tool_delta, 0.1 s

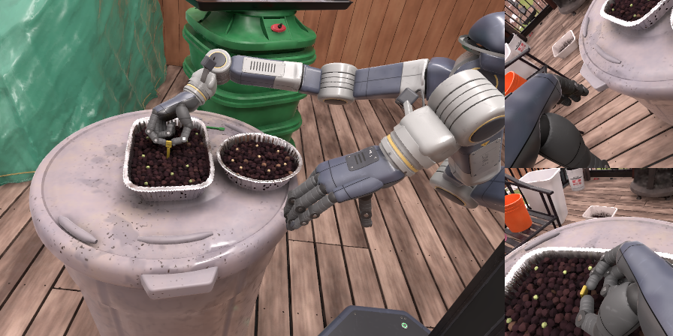R -144 449 661, 8 70 -71, -99 -1 -12, 2, tips 18 34 106, 19 57 108, 7 44 68, -10 42 60, -21 40 55. L 158 364 385, 0 100 0, 100 0 -5, 96, tips 15 12 123, 21 -106 124, 4 -106 125, -13 -107 122, -28 -104 102. Camera 1327, 6 59 80, 99 -11 0

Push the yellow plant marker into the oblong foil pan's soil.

R502500497500500500498t500502499i500498499m500500500r500500499l500500500 L500500500500500500500
